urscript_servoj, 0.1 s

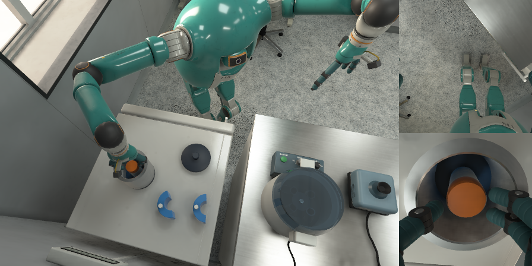R joints -24 92 56 97 -86 103 -56, 331 -586 132, -2 -6 -100, -50 -86 7, 44, tips 0 -31 145, 12 31 147, -12 29 146. L joints 123 57 -59 88 -71 114 -24, 482 134 292, 0 0 -100, 0 -100 0, 126, tips 0 75 145, 12 -74 147, -12 -74 147. Torso joints 422. Base. Camera 682 -484 878, -39 21 -90, 52 85 -3
servoj([-0.4193, 1.6142, 0.9836, 1.6984, -1.5091, 1.7938, -0.9845]) # right
rq_move(166) # right
set_thumb([0.000, -0.031, 0.145]) # right
set_index([0.012, 0.031, 0.147]) # right
set_middle([-0.012, 0.029, 0.146]) # right
servoj([2.1431, 0.9977, -1.0321, 1.5434, -1.2357, 1.9896, -0.4269]) # left
rq_move(0) # left
set_thumb([0.000, 0.075, 0.145]) # left
set_index([0.012, -0.074, 0.147]) # left
set_middle([-0.012, -0.074, 0.147]) # left
set_torso([0.422])
set_base([0.000, 0.000, 0.0000])

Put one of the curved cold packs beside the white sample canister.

servoj([-0.3864, 1.7420, 0.9356, 1.5880, -1.4446, 1.7708, -1.0409]) # right
rq_move(162) # right
set_thumb([0.000, -0.032, 0.145]) # right
set_middle([-0.012, 0.030, 0.146]) # right
servoj([2.1422, 0.9973, -1.0326, 1.5413, -1.2368, 1.9892, -0.4291]) # left
set_base([0.000, 0.000, -0.0002])
